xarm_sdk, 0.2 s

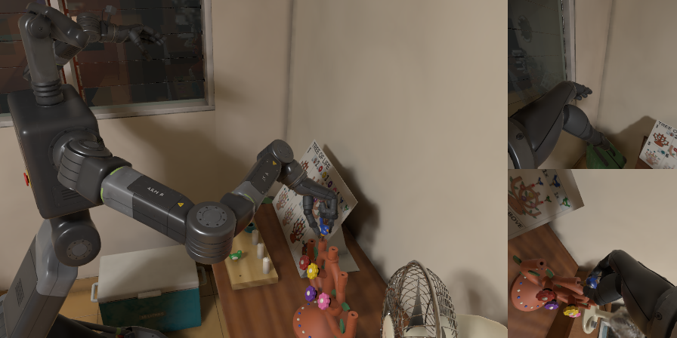R 511 -457 281, -13 -51 -85, 95 -30 3, 6, tips 16 30 124, 16 58 125, 7 44 67, -10 41 60, -21 40 54. L 384 333 576, 65 -39 -66, -70 -64 -31, 96, tips 15 12 123, 21 -106 124, 4 -106 125, -13 -107 122, -28 -104 102. Base. Camera -118 -1155 971, 45 75 -49, 86 -51 1
right.set_servo_cartesian([511.4, -457.5, 281.5, 178.1, 32.0, 71.7])
right.set_gripper_position(56)
right.move_thumb(16.4, 29.7, 124.1)
right.move_index(16.0, 58.4, 125.3)
right.move_middle(6.9, 43.6, 67.0)
right.move_ring(-10.4, 41.4, 59.8)
right.move_little(-21.4, 40.3, 53.9)
left.set_servo_cartesian([383.9, 333.0, 576.2, -154.4, -43.3, -65.8])
left.set_gripper_position(850)
left.move_thumb(15.0, 12.0, 123.1)
left.move_index(21.1, -105.6, 124.2)
left.move_middle(4.0, -106.2, 125.3)
left.move_ring(-12.6, -106.9, 121.5)
left.move_little(-28.1, -104.4, 102.2)
base.move(0.0, 0.0, 0.0)

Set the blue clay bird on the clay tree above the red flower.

right.set_servo_cartesian([511.8, -457.4, 277.4, 178.2, 32.0, 71.8])
right.set_gripper_position(0)
right.move_thumb(16.3, 33.8, 123.2)
right.move_index(16.4, 54.0, 124.2)
right.move_middle(6.8, 43.8, 66.5)
right.move_ring(-10.5, 41.6, 59.5)
right.move_little(-21.0, 40.9, 53.4)
left.set_servo_cartesian([384.2, 333.0, 576.1, -154.5, -43.3, -65.8])
base.move(0.0, 0.1, 0.0)
